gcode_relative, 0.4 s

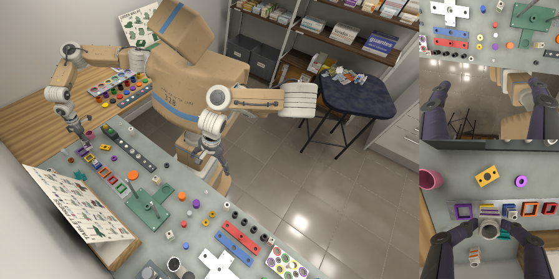R 370 -469 136, 9 7 -99, 22 97 9, 31, tips 0 -23 146, 0 24 146. L 288 243 395, 0 0 -100, 0 -100 0, 126, tips 0 75 146, 0 -74 147. Base. Camera 653 414 1081, -54 -26 -80, -48 87 4

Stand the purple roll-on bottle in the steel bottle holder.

T1 G91 G1 X9.3 Y-62.4 Z-46.0 A1.4 B-2.5 C1.5 S15.6
T2 G91 G1 X0.0 Y-0.3 Z0.0
